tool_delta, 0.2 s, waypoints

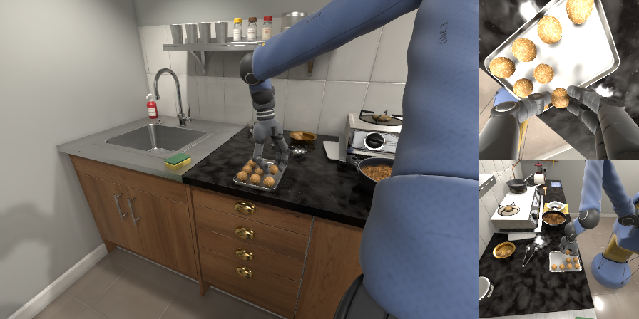R 118 366 686, 16 98 -14, 87 -7 50, 26, tips 0 -25 177, 15 23 178, -15 25 178. Base. Head -43 26. Camera 421, 0 44 90, 100 0 0

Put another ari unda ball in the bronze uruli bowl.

R514525471500500500485t500508498i500493498m500495499 B500500500 E501501
